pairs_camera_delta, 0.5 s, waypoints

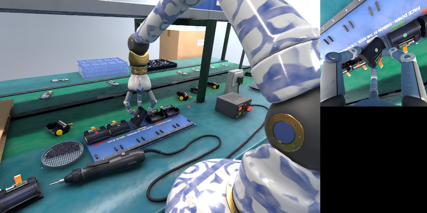R -81 13 693, -3 91 41, -92 -18 34, 59, tips 0 -41 146, 27 16 145, -35 22 147. Base. Camera 399, 3 -90 -44

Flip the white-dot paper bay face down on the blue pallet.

position x=+2 y=+15 z=+17 rotation rx=-11.1 ry=-7.6 rz=+14.8 grip=-15 thumb thumb_x=+0 thumb_y=+6 thumb_z=-1 index index_x=+0 index_y=+0 index_z=+0 middle middle_x=+6 middle_y=-7 middle_z=-2 | base forward=+0 left=+0 turn_left=+0.0
